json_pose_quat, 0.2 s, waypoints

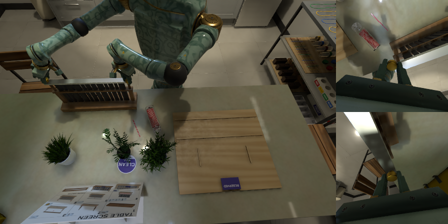R 600 -422 269, 21 -36 -91, 88 48 2, 26. L 368 -36 282, -1 1 -100, -3 -100 -1, 26. Base. Camera 754 454 1013, -41 -24 -88, -54 84 2
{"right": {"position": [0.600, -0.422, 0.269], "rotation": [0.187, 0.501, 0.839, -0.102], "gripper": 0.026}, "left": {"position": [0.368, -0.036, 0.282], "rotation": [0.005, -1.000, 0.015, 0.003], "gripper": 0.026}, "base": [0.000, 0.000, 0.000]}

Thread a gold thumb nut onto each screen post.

{"right": {"position": [0.601, -0.421, 0.266], "rotation": [0.167, 0.605, 0.768, -0.127], "gripper": 0.000}, "left": {"position": [0.372, -0.066, 0.287], "rotation": [0.001, -1.000, 0.015, 0.001], "gripper": 0.000}}
